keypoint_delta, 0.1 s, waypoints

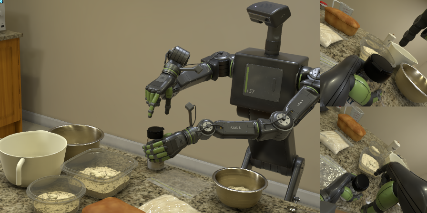R 28 582 1687, -7 99 -10, -61 -12 -78, 58, tips 15 -3 124, 15 96 125, 7 43 74, -10 39 65, -22 39 59. L -7 701 1655, -90 36 22, 25 2 97, 26, tips 14 -19 122, 18 -62 124, 4 -59 124, -12 -68 121, -28 -75 109. Camera 1694, 2 31 95, 100 -6 0

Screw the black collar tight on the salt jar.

R500472572470507454475469451t500500500i500500500m500500500r500501500l501500501 L485503500489500464502500489t505460487i502524491m501509496r500504499l501502500
